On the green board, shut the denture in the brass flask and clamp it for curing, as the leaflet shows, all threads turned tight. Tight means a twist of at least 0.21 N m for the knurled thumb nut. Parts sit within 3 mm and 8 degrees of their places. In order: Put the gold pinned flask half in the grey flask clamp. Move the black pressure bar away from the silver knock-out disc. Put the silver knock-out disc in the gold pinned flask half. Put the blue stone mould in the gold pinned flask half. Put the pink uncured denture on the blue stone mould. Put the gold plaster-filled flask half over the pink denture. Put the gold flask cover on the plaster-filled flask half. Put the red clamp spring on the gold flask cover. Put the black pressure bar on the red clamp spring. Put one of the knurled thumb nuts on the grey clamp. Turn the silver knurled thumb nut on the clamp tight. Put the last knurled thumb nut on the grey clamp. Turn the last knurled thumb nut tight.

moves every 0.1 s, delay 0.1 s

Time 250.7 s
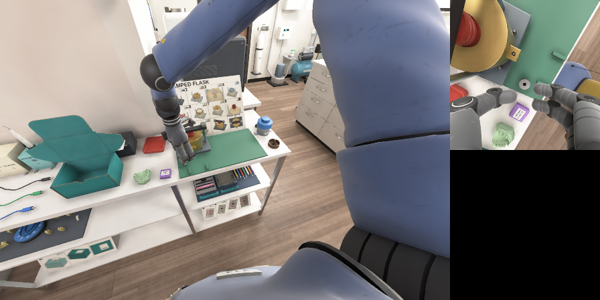C545 R452624362500600500567500426026t500475658i515524660m485524660e543477366

R500511498
hold
hold
hold
R499506500
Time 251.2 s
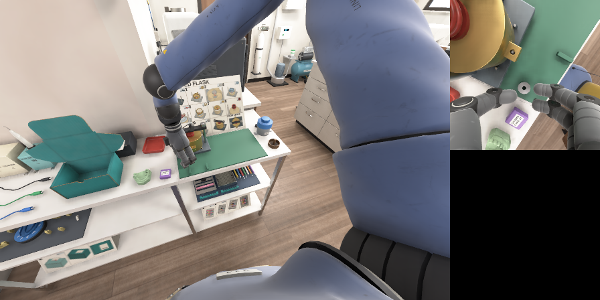C545 R452627362500600500568500426026t500475658i515524660m485524660e542479367

R499513501
R499514501
R499510500
R499505498
hold
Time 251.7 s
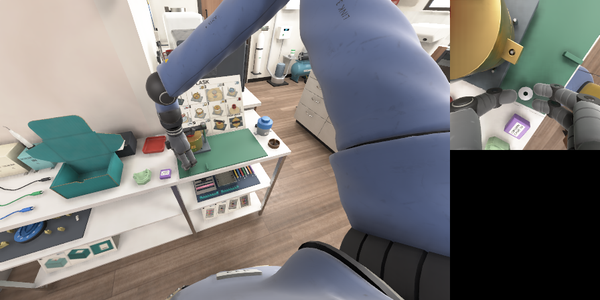C545 R452633362500600500567500426026t500475658i515524660m485524660e541483369

hold
R500499499
hold
hold
hold
R500499499
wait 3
Rt500505500i500495500m500495500
hold
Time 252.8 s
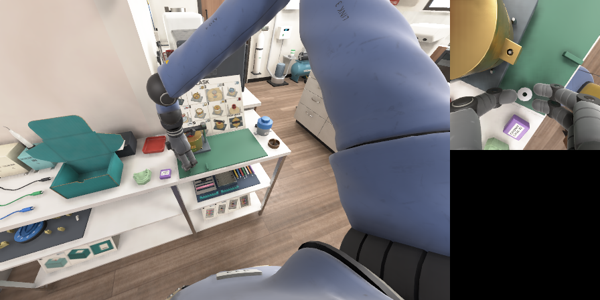C545 R452634362500600500567500426026t500475658i515524660m485524660e541483370

hold
Rt500503500i500495500m500495500
Rt500503500i500495500m500495500
Rt500499500m500495500
Rt500501499i500499499m500498499
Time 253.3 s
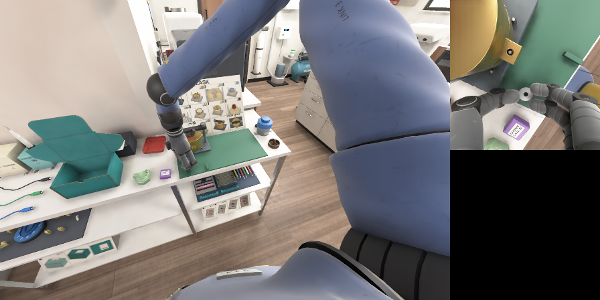C545 R452634362500600500567500426015t500480659i515517660m485518661e541483370

Rt500506496i500496497m500496497
Rt500511494i500493496m500493495
Rt500508496i500495497m500494497
Rt500509496i500493497m500493497
hold
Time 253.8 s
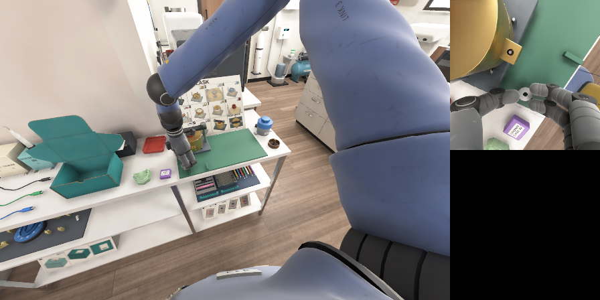C545 R452634362500600500567500426015t500479658i515517660m485517660e541483370

Rm500492497
Rt500510495m500492496
Ri500492496
R499497499500499500500
R499492499500497500500m500491496e502494497
R499483500500488500500t500511494i500491496e503486492
